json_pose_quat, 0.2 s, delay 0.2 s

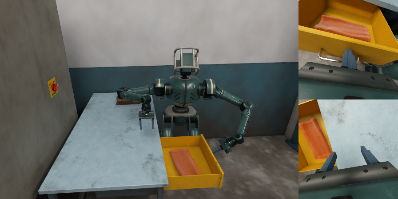R 421 -304 943, 23 3 -97, 11 -99 0, 75. L 423 202 741, 8 -84 -53, -99 -11 2, 0. Base. Camera 1581 -216 1686, -91 -5 -41, -5 100 -1
{"right": {"position": [0.421, -0.304, 0.943], "rotation": [0.008, -0.991, -0.056, -0.118], "gripper": 0.075}, "left": {"position": [0.423, 0.202, 0.741], "rotation": [0.328, 0.653, -0.582, 0.355], "gripper": 0.000}, "base": [0.000, 0.000, 0.000]}

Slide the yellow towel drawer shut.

{"left": {"position": [0.426, 0.181, 0.740], "rotation": [0.328, 0.654, -0.582, 0.356]}, "base": [0.000, 0.000, 0.001]}
